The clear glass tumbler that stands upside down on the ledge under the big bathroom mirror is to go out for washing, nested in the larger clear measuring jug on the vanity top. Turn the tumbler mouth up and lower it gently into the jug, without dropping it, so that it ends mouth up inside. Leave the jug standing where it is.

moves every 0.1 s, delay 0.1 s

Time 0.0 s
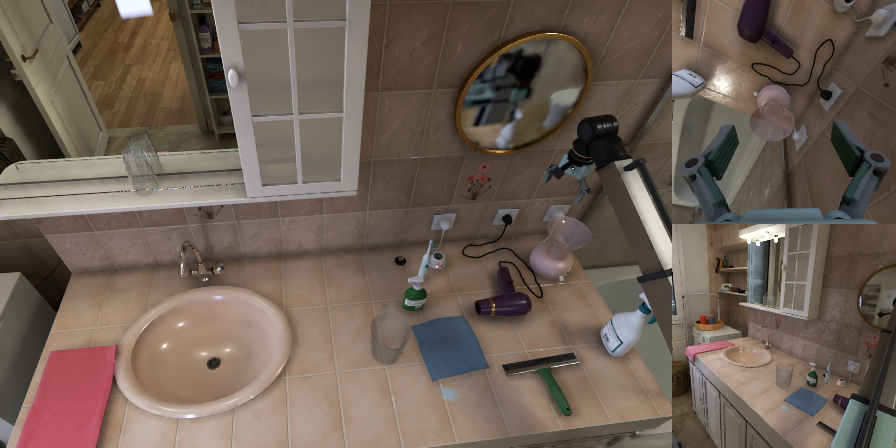C547 R670713485501600505441496581096e676667461

hold
R494502499502499500500
R485504497505497499500
R472507493509494498500
R459509490514491497500
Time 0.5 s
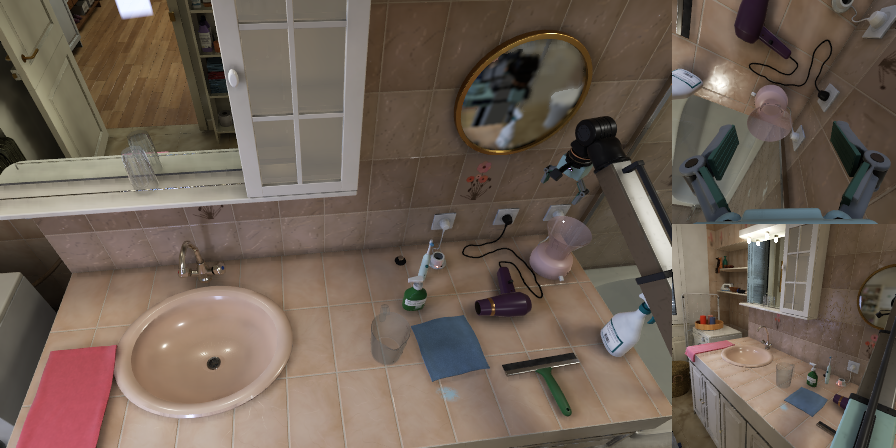C547 R666714485501600510439493579096e672668457

R451510487517489497500
R446510485519487497500
R445508483520486496500
R445506481520486496500
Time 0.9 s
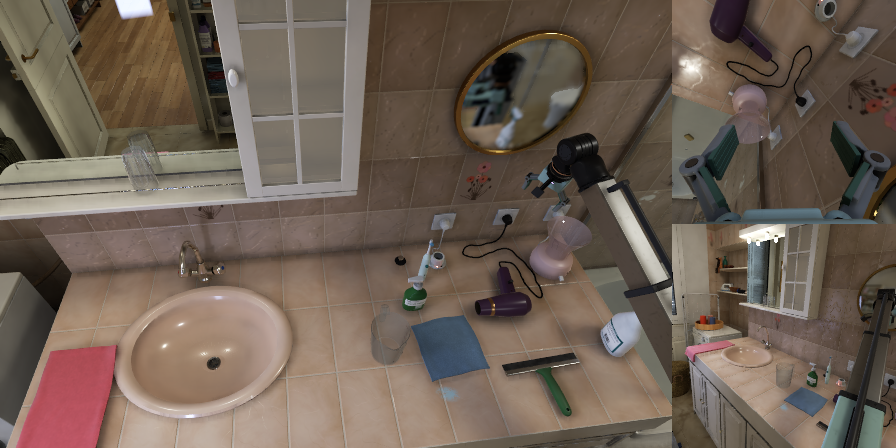C547 R650717480502595530428481567096e657673442

R446503479520486496500
R447501477520485497500
R448499475520485497500
R448497473520485497500
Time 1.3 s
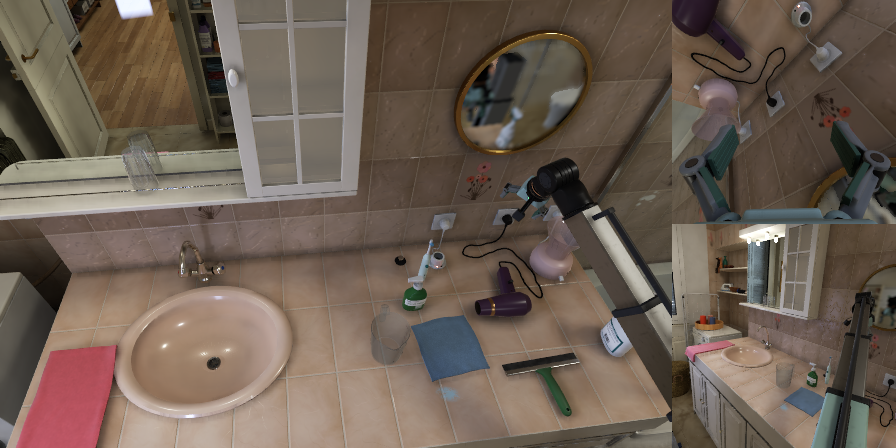C547 R632718472499586550418471549096e644679424

R449495471520485497500
R450494470520485497500
R452493467520485497500
R452491466520485497500
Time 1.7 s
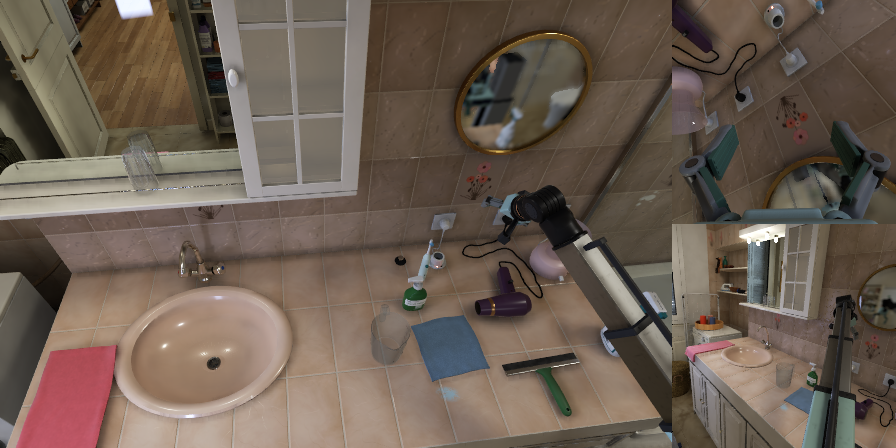C547 R616716463492573568410465527096e633685405

R453490463519485497500
R454488461519485498500
R455487458519485498500
R456486456520485498500
